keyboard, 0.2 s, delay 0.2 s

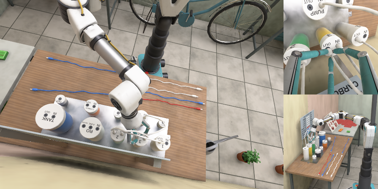R 71 707 84, 24 92 -30, 55 -38 -74, 18, tips 0 -14 198, 13 7 199, -14 9 199. Base. Camera 909, 12 92 38, 99 -13 0

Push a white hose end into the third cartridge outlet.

> r1 x1 thumb 0 -4 1 index -1 -1 1 middle 1 -1 1
